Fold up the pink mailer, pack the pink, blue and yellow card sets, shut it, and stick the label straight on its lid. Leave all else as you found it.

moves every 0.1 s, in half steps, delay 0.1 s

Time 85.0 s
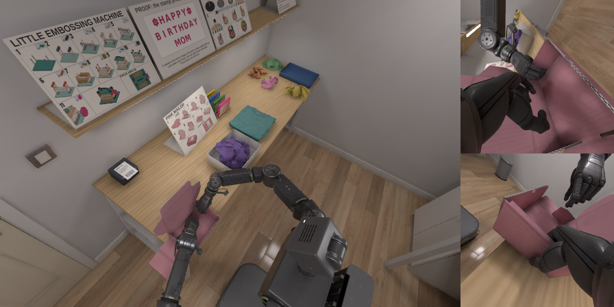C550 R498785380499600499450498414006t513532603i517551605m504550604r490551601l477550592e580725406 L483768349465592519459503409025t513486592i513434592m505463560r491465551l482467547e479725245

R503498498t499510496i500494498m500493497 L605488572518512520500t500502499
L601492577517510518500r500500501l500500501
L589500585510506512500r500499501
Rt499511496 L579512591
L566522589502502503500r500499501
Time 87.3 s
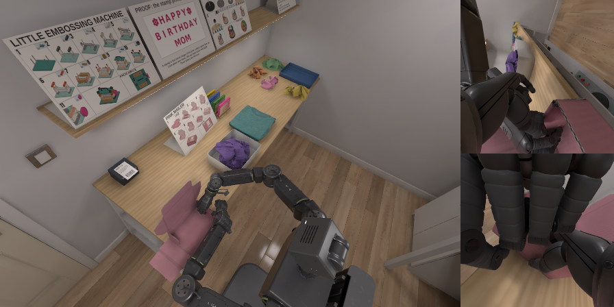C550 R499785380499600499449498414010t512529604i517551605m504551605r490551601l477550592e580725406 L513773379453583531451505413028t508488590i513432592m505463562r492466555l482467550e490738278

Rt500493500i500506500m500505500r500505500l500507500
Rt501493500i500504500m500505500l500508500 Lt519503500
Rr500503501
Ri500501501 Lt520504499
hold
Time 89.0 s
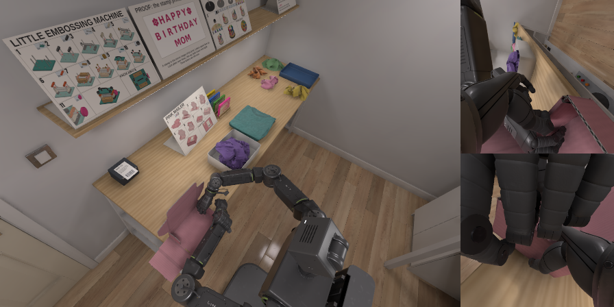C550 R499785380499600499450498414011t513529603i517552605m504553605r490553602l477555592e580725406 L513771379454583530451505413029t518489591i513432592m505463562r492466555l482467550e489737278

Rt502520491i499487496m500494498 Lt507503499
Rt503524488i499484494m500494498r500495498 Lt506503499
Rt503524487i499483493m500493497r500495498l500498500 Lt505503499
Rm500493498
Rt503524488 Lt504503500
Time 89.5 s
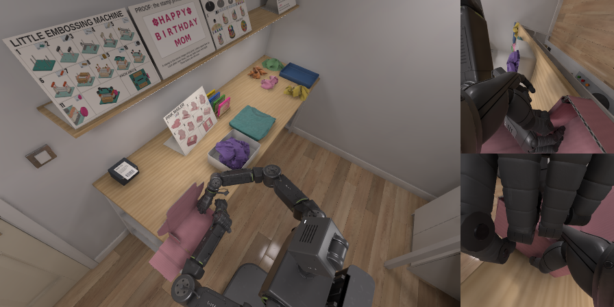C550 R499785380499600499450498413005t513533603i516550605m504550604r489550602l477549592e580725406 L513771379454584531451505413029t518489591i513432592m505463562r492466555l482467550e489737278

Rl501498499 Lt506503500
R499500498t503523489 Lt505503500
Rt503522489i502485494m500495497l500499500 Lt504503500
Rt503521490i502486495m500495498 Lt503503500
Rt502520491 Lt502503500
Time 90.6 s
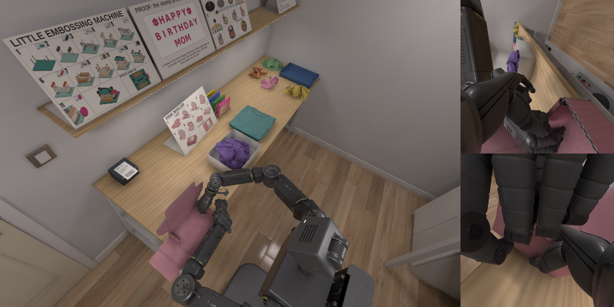C550 R498786380499600499450498414006t513532603i518550605m504550604r490549602l476548592e580725406 L513772379454584531452506413029t514490591i513432592m505463562r492466555l482467550e489738278

L496516498
L496522498t502502500
L495528496
L493530497
hold
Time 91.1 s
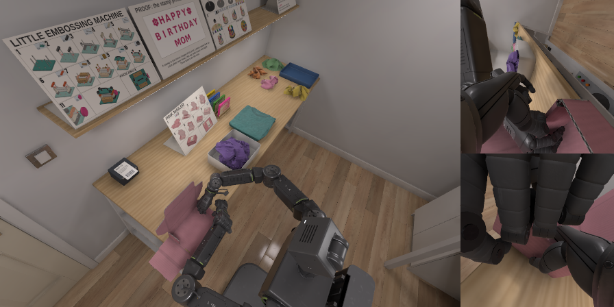C550 R498786380499600499450498414006t513532603i518550605m504550604r490549602l477549591e580725406 L513773379454583531452506413029t510489590i513432592m505463562r492466555l482467550e490738278

Lt508502501
Lt510503501
Lt511503501
Rt503519492i499487495m500495498 Lt513503501
hold
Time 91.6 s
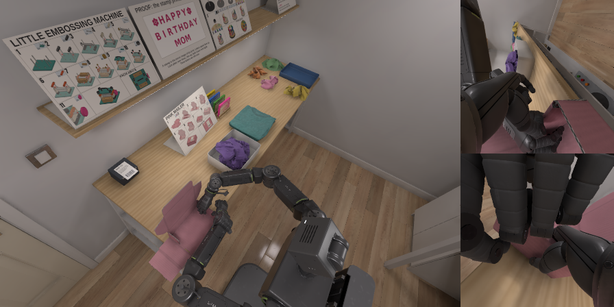C550 R498786380499600499450499414006t512532603i518550605m504550604r490549602l477549591e580726405 L513773379454583530452505413028t507488590i513432592m505463562r492466555l482467550e490738278

Lt514503501
R502494499t501510496i499493498m500498499r500499500
Rt500501500i500501500m500501500r500501500 L493524500t514503501
R502496499t500499500l500501500
Rt500499500i500501500m500502500r500502500l500502500 Lt515504501
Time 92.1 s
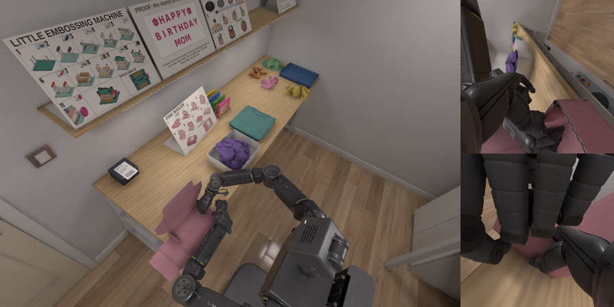C550 R499786380499600499450498414007t512530604i518550605m504550604r490550603l477549591e580726406 L513773379453583530452505413028t508488590i513432592m505463562r492466555l482467550e490738278

R500500500m500501500r500501500 Lt516504501
hold
Rm500499500 Lt517504501
hold
Ri501500499 Lt518504500
hold
L494522499t519503500
L494518499
L493514500t519503500
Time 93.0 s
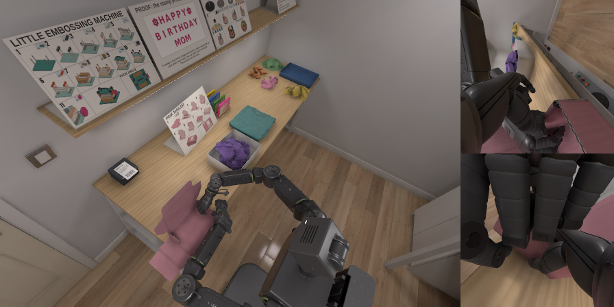C550 R499786380499600499450498414010t512529604i519552605m504551604r490551602l477551591e580725406 L513773379453583531451505413028t508489590i513432592m505463562r492466555l482467550e490738278

L493512500
Rt500500499 L494510499
L493506497
hold
Ri499500500 L496508498t512503500
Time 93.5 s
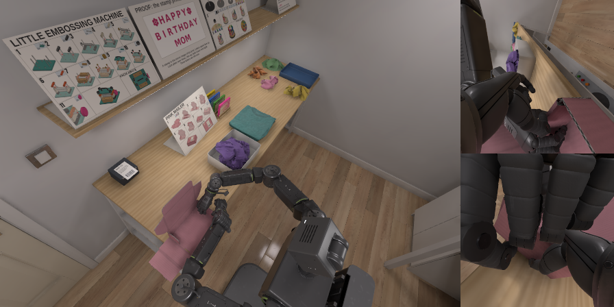C550 R499786380499600499450498414010t512529603i519552605m504551604r490551602l477551591e580725406 L512772379454583531451505413029t514489591i513432592m505463562r492466555l482467550e489737279

Rt501497501i499502500m500501500l500502500 Lt511503500
Rt501502500i499499500m500500501r500497500l500499500
Rt501507499i499497500m500499500r500502500l500503500 Lt509502500
Rt501509497i499495499m500498499l500503500 Lt508502500
Rt501506498i500496499m500497499r500498499l500498500 Lt506502500
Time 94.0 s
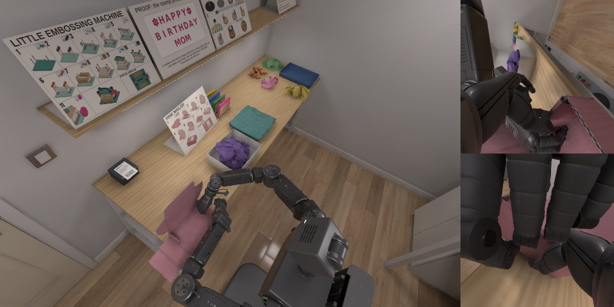C550 R499786380499600499450498414010t513529603i518552605m504552605r489550603l477551591e580725406 L512771379454584531451505413029t518490591i513432592m505463562r492466555l482467550e489737279

Rt500503499i500498499r500498499 Lt505502500
Rt500501500i500499500m500499500r500499500l500498500 L498510497t504502500
Rt500501500i499500500m500501500r500502500l500503500 L498506497
R502500499t500499500i500501500r500503500l500504500 L499502496t503502500
R502502499m500501500r500502500 L499498496t502502500
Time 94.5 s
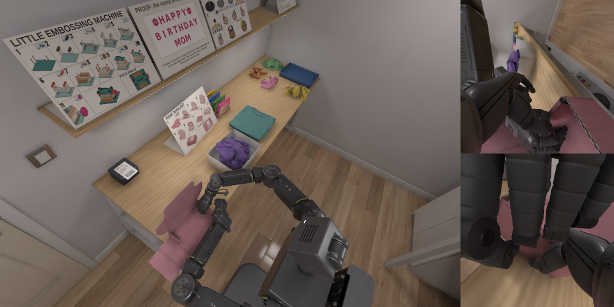C550 R499786380499600499450498414009t513530603i517552605m503551605r489551602l477551591e580725406 L512772379455584531451506413029t517490591i513432592m505463562r492466555l482467550e489737278

Rt500505499i500496499m500498499r500495500l500496500 L499496496t501501500
R501500497t502516494i500490497m500495498 Lt500501500
Rt503525488i500485495m500492497 L499498496t499500500
Rt503524488r501495498 Lt496499500
Rt502521490r501495498l500499500 Lt496498500
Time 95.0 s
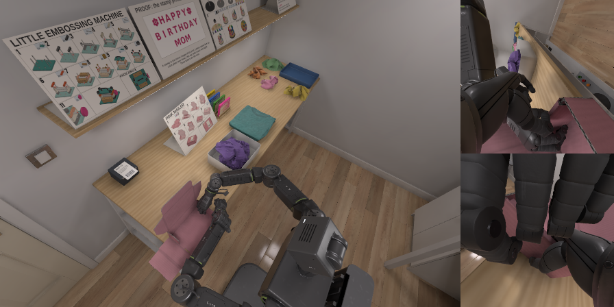C550 R499786381499600499450498414006t513532603i517551604m503551604r489549603l477550592e580726406 L512771379455584531452506413030t517491591i513432592m505463562r492466555l482467550e489737278

Rt502519491i499488495
Rt502517492i499490496m501495498r500496499
Rt501515494i499491497m501496499r500497499
Rt501513495i499493497m500497499
Rt500511496i499494498
Rt500510496m500498499
Rt500509496i500495498
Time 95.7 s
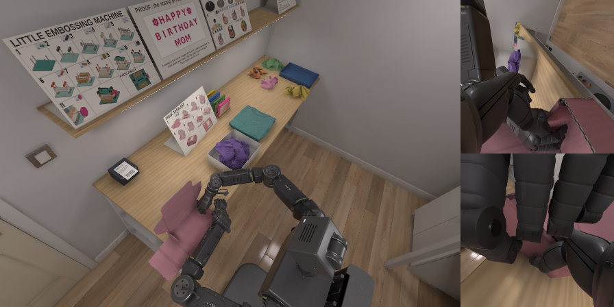C550 R499786380499600499450498413005t513532603i518550605m503550605r489549602l477548592e580725406 L512771379455584531452507413029t513489591i513432592m505463562r492466555l482467550e489737278

Rt500509497
hold
Rt501512496i499494498
Rt501512495i499493498m500497499
R502496496t501513495l500499500
Rt501512495 L499498496
Rt500511496
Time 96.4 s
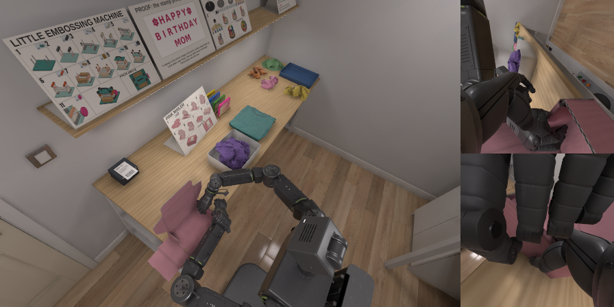C550 R499786380499600499450498413005t513533603i517550605m504550605r489548602l477548592e580725406 L512771379455584531452507413029t513489591i513432592m505463562r492466555l482467550e489737278

hold
Rt500510496
Ri500494498
Rt500509497 L502502499
L502510499
L503520498
Rm500498500 L502526496t499500500
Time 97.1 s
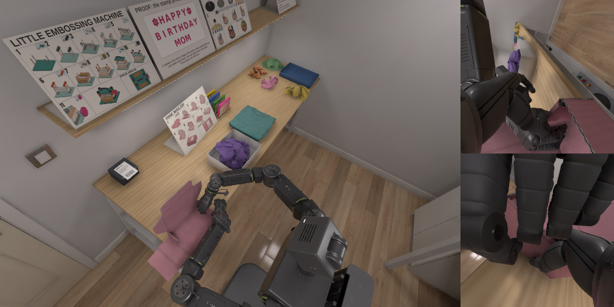C550 R499786380499600499450498414005t513532603i517550605m504550605r489548602l477548592e580725406 L512771379455584531452507413029t513489591i513432592m505463562r492466555l482467550e489738277

Rl500499500 L501530497
L499528498
Rt501509497i500495499r500498499 Lt506501500
R499498498t501508497i500496499 Lt508502501
Rt501507498r500499500 L492520503t510502501
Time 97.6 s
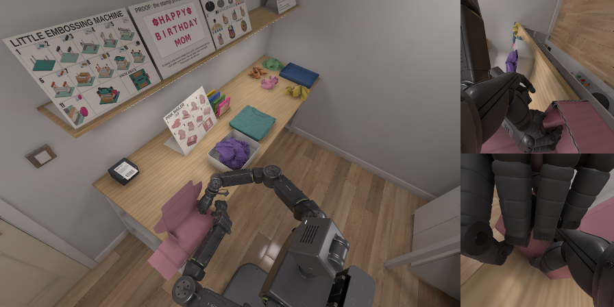C550 R499786380499600499450499414006t512531604i517550605m503549605r489548602l477547592e580726406 L513774378454583531452506413027t505487590i513432592m505463562r492466555l482467550e490739278

Rt501506498i500497499m500499499 Lt511503501
Ri500498499 Lt513503501
Rt502505498 Lt514503501
Rt502506498 Lt515503501
Rt502507498 Lt516503500
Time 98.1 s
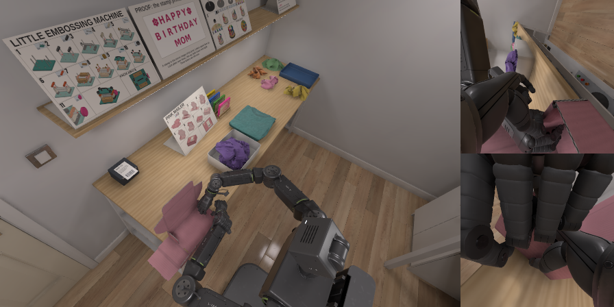C550 R499786380499600499450498414006t512531604i517550605m503549605r489548602l477547592e580726406 L512774378454583530452505413027t507488590i513432592m505463562r492466555l482467550e490739278

Rt502510497i500497499 Lt516503500
Rt502511497i500496499 Lt516503500
Rr500498499 Lt517504500
Rt502507498i500497500r500499499 Lt517504500
R500496500t501502499i500499500r500499500 Lt518504500
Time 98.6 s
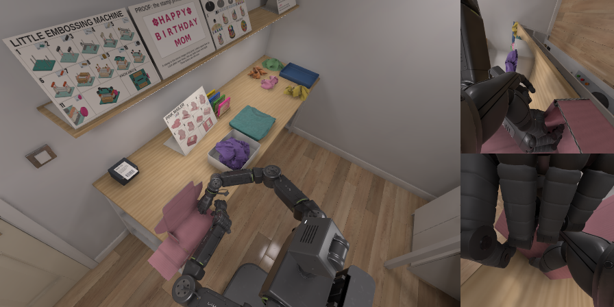C550 R499786380499600499450498414006t512531604i517550605m503549605r489548602l477547592e580726406 L512773379454583530451505413027t509488590i513432592m505463562r492466555l482467550e490738278

R500494500500502500500t500499500i500501500m500501500r500501500l500501500
R500494500t500499500r500502500l500502500 Lt519504499
R500494500500504500500t500498500i500502500m500502500r500503500l500503500 Lt520504499
Rt500498500i500503500m500503500r500503500l500503500
Rt500494500i500506500m500506500r500507500l500506500
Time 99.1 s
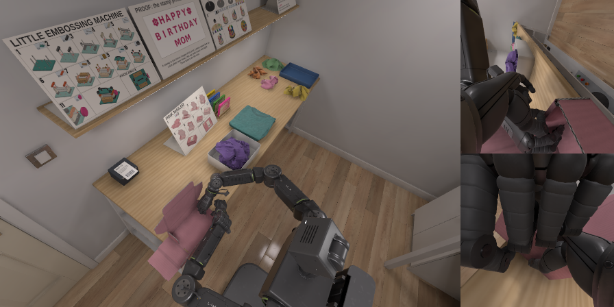C550 R499785380499600499448498414010t512528604i518552605m503551605r489550602l477549592e580725406 L512773379454583531451505413028t510488590i513432592m505463562r492466555l482467550e490738278

Rt500494500m500506500r500508500l500507500
Rt500495500i500503500l500508500 Lt519505499
Rt500497500
Rl500503500
Rr501500500
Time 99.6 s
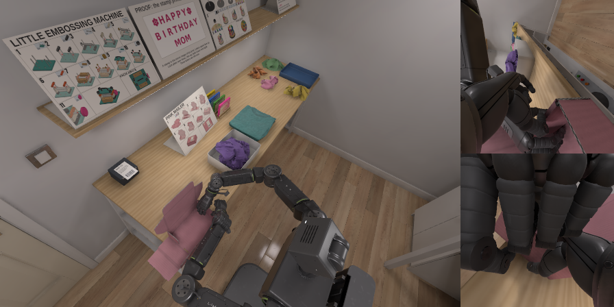C550 R499785380499600499448498415023t512522604i518557605m503557605r489559602l477559592e580725406 L512773379454583531451505413028t511488590i513432592m505463562r492466555l482467550e490738278

R499502503
Lt519505499
hold
R498500501
L499526498
hold
Lt519505499
Rt500496500i500504500m500503500r500503500l500503500 L498518497
R500496500500502500500 L498500494
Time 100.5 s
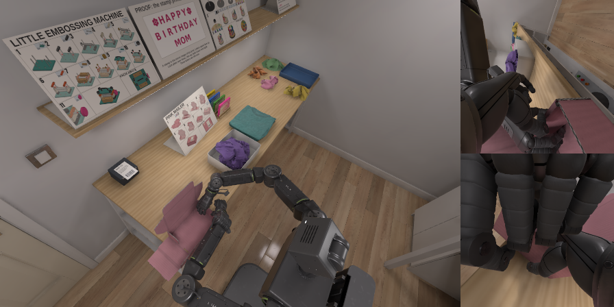C550 R499785380499600499448498415023t512521604i518557605m503558605r490559602l477559592e580725406 L512773379454583531451505413028t511489591i513432592m505463562r492466555l482467550e490738278

R500494500500504500500 L497484492t518505499
R499492498500506500500l500501500 L497470492t515505499
R501494497 L497468492t508504499
L500474493t496501500
Lt487497501
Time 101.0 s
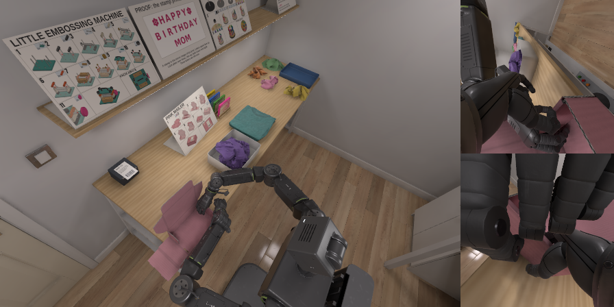C550 R498784381499600499446498416030t512518604i518561605m503560605r490561602l477562592e581725407 L511768378455584531452506413033t528493590i513432592m505463562r492466555l482467550e488736277

Lt487496500
Lt491497500
hold
hold
R502498496
hold
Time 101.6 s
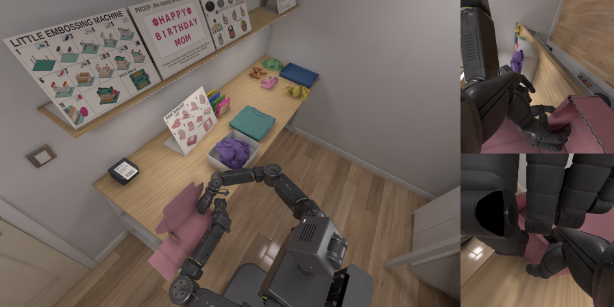C550 R498784381499600499446498416030t512518604i518561605m503560605r490561602l477562592e581724407 L511767378455584531452507413029t514489591i513432592m505463562r492466555l482467550e488736277

R502498496
hold
hold
R501488494502504499500t501494500i500506500m500507500r500506500l500506500e499486503 L479492461500502500500e479486461
R503476491502508499500t501492500i500508500m500508500r500508500 L456484426500506500500
R504468488502510499500i500506500l500505500 L440478398500508500500
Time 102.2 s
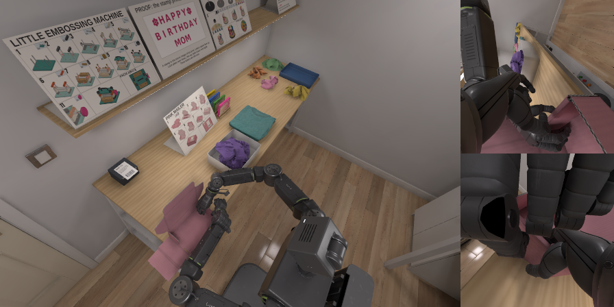C550 R499784380499600499445498416033t512517604i518562605m503562605r490563602l477564592e582724407 L511767377455584531451507413029t513489591i513432592m505463562r492466555l482467550e487735275

R504464488502508499500l500504500 L437476393501506497500
R502464492502506499500 L440480398499498491500
R501466494502504499500 L444486405496488483500
R501466497 L446492411495480477500
R501464497 L447496413494472473500
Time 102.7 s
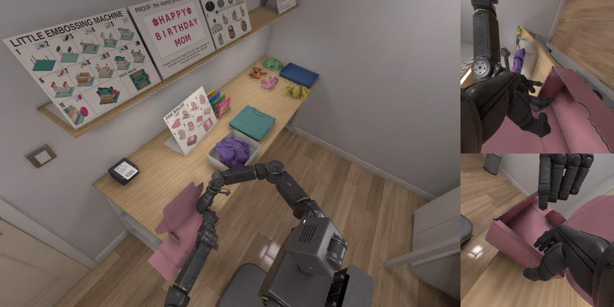C550 R499776379500600500440500420046t513510604i518568605m503568605r490569602l477571592e583719409 L498763355459585532451509413029t513489591i513432592m505463562r492466555l482467550e480730251

R499464496 L448498414495470470500
R499464496 L449498416493468468500
R499468491500504500500 L453498418495468470500e510476421
R498472487500510500500 L459500424496470472500e513476429
R495482477500520500500 L468504433497472473500
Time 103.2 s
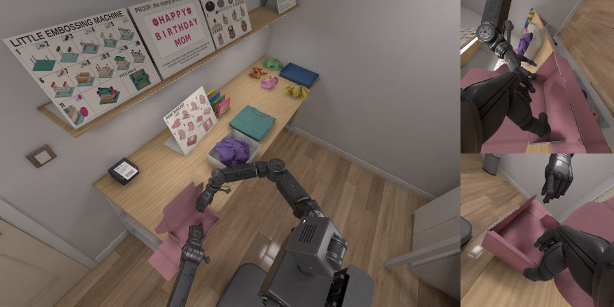C550 R499770378500600501440500420046t513510604i518568605m503568605r490569602l477571592e583716409 L488763339471593522470513405029t513489591i513432592m505463562r492466555l482467550e482726232

R491490468500530500500e496480501 L478508441500474474500
R490498459500538500500 L484510446501474476500
R487500456500542500500 L488510448502474477500
R488502453498544501500 L489510450501474480500
R488504453499544503500 L490512452501474480500
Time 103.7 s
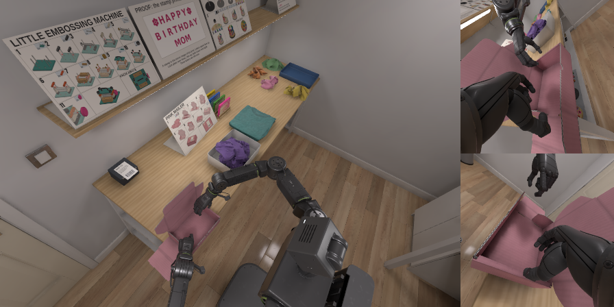C550 R496767371501600501424501436046t513510604i518568605m503568605r490569602l477571592e582712409 L482764323488598517496517401029t513489591i513432592m505463562r492466555l482467550e486723219

R487524456499536503500 L495518456501474483500
R486546461500528500500 L504526462501474487500
R486576468500516500500e465532480 L512536468502472492500
R488594474e466542477 L520538475501474497500
R493574483 L516528485499480498500
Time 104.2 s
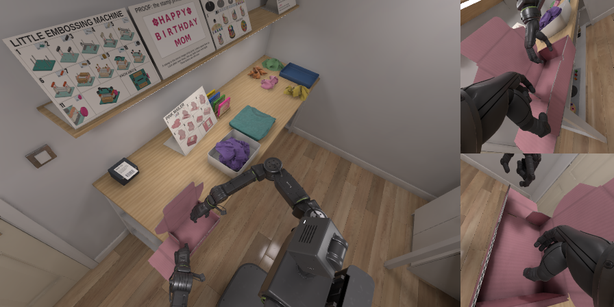C550 R493774362501600501410501457046t513510604i518568605m503568605r490569602l477571592e577713407 L482769314496599517518517403029t513489591i513432592m505463562r492466555l482467550e490722210

R499540491 L513514494500490500500
hold
hold
L503498501
hold
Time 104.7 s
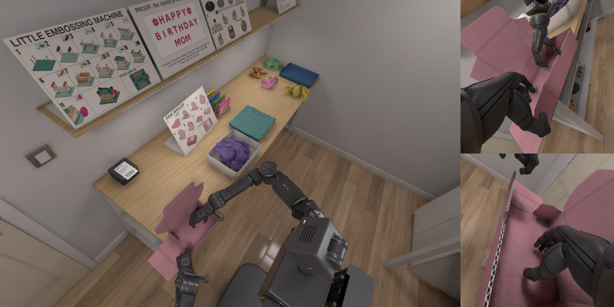C550 R492784360500600501410500457046t513510604i518568605m503568605r490569602l477571592e575717405 L483773312495599516526517405029t513489591i513432592m505463562r492466555l482467550e492724208

hold
R503498501
R504498502 L504498502
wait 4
R502512499498502501500 L492514503
R502524496 L483530504500502500500
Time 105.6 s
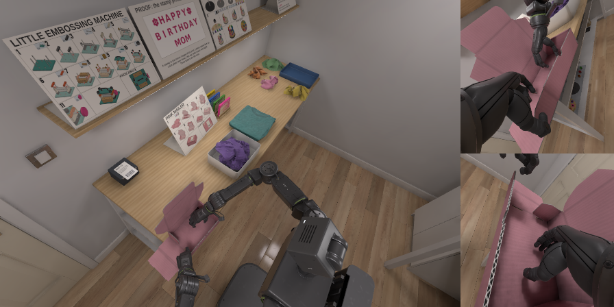C550 R492784360500600501410500457046t513510604i518568605m503568605r490569602l477571592e575717405 L484773313495599516526517405029t513489591i513432592m505463562r492466555l482467550e492724209

R501534494498504501500 L477544505500504500500
R501534494 L477544505
R502524496 L485530503
L492516503
Rt501502501i501502501m500501501
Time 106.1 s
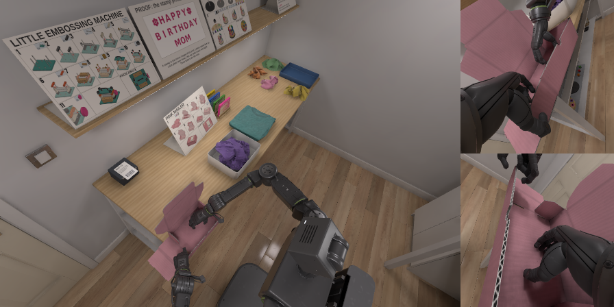C550 R492787360499600500409499459046t512509604i517567605m503568605r490569602l477571592e574720404 L480780314496599517524517405029t513489591i513432592m505463562r492466555l482467550e491727211

Ri501503501
hold
hold
Ri501504501
R503524501499500498500t502503501i502504500
Ri502505500 L497500499
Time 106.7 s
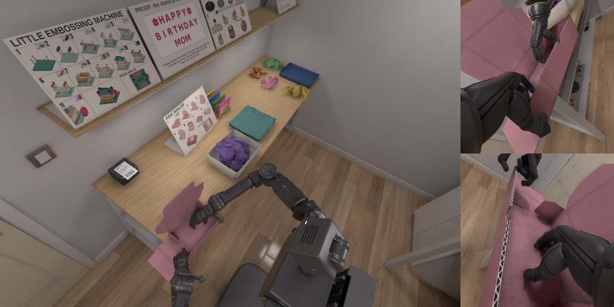C550 R491787359499600500409499459046t512509604i517567605m503568605r490569602l477571592e574720404 L479781314496599517524517405029t513489591i513432592m505463562r492466555l482467550e491727211

R504524499
Ri501504500m500502501
Rt502504500
Rt503504500i500504500
Rm500503501
Rt503504500 L491502508500502500500
L476508518500506500500
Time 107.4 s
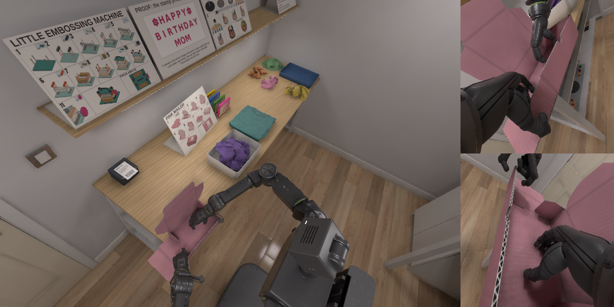C550 R492787359500600500409500459047t512509605i518569605m503568605r490569602l477571592e574720404 L479781314496599517524517405029t513489591i513432592m505463562r492466555l482467550e491727211

Rt503504500 L463512534500512500500
Rt504504500 L458514549500520500500
Ri499502500 L464512562500524500500t499499500
Rt504505500 L476508573500526500500e469504576
L493508577500526500500t499499499
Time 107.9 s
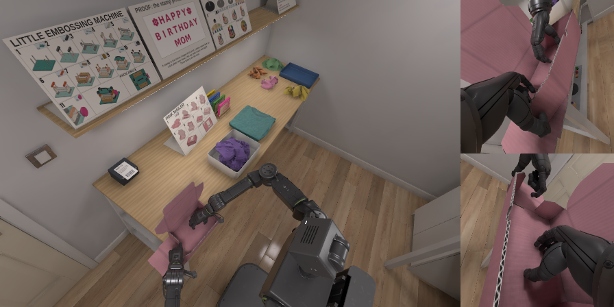C550 R492787359500600500409499459047t512509604i518569605m503568605r490569602l477571592e574720404 L472784321498599517514517402029t513489591i513432592m505463562r492466555l482467550e487729220

Rt504505501 L509506575501526502500t499499499
L523506568501526502500i498498500
Rt504504501i500500501 L537506560500530500500
Rt505504501 L551504548500534500500
Rm501502502 L560502540502536499500t501500500
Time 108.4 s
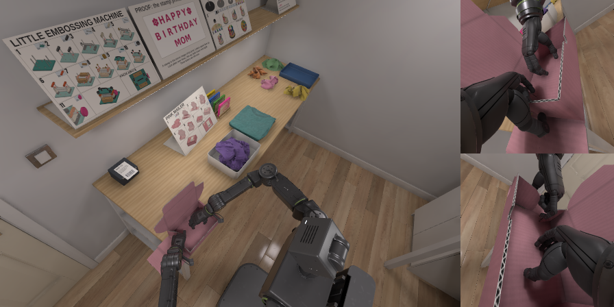C550 R491787360500600500409500459047t512510604i517570605m503569605r490569602l477571592e574720404 L474785335500599517496517402028t512489590i513432592m505463562r492466555l482467550e483731235

L562502529502534499500
R504524499t505504500i501500500 L558502519501530497500t504498499m500502500
Rt503503500i500502500m501501501 L555504507499526498500t504498499
Rt501506499i500499499m500499499 L549502499500524500500
Rt501509499i500497499m500498499 L538502496500520500500t502499500
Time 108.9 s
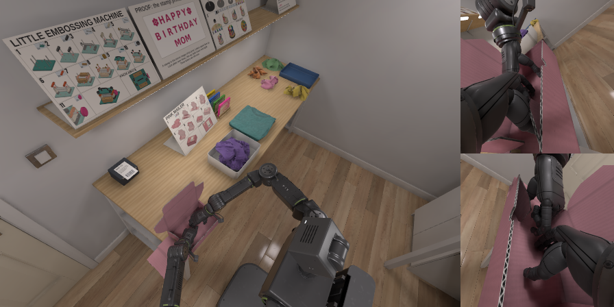C550 R491787360499600500409499459047t512510605i518570606m504569605r490569602l477571592e574720404 L487785342505599516470517406028t513489590i513432592m505464563r492466555l482467550e482733242

Rt501508500i500498500m500498500 L522500497m500499500
Rt501507500 Lt501500500
Rt501505500
Rt501504500i500499500 Lt500501500
Rt501503500m500500501
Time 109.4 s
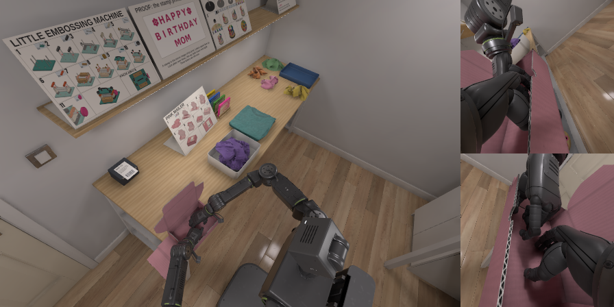C550 R491787359500600499409499459047t512509604i517570605m503568605r490569602l477571592e574720404 L492785342507599516462517409028t514488590i513432592m505463563r492466555l482467550e483734242

Lt500501500
Rt501503500i501500500
Rt501502500m500501500 Lt500501500
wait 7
L502502499
L502504499
hold
hold
hold
L469498501500484500500
L440492499500468500500e495484489
L419478489503456501500
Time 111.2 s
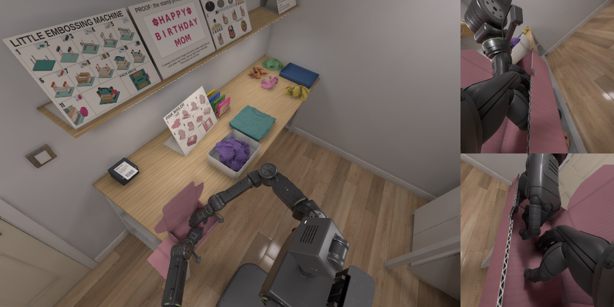C550 R491787359500600499409499459047t512510604i517570605m503568604r490569602l477571592e574720404 L491785341507599516463517408029t513489590i513432592m505463563r492466555l482467550e483734242

L419462479503456501500t499500500
L435434471502462499500
L450416464500470500500
L455430439500480493500
L451458415501488487500
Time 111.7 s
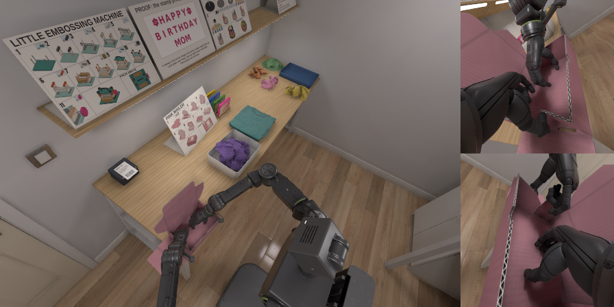C550 R491787359500600499409499459047t512509604i517570605m503568604r490569602l477571592e574720404 L476775337502598518492518402029t512489590i513432592m505463563r492466555l482467550e482727234

L447486394502494482500
L446500385504498481500
L452516380510500479500
Rm500500501 L462530381515500478500
L472546389520500480500
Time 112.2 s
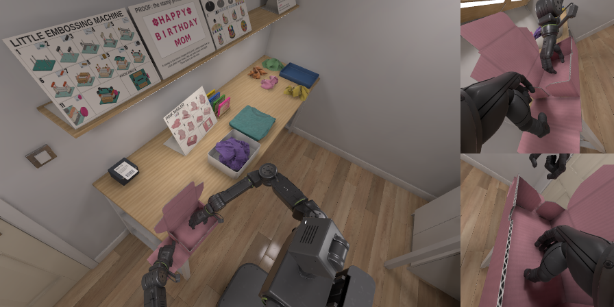C550 R491787359500600499409499459047t512509604i517570605m503568604r490569602l477571592e574720404 L465771315512597521499521402029t512489590i513432592m505463563r492466555l482467550e487723217

L479558403523500480500
L489568436521500484500e523524477
L494568466515500490500
L500550488
hold
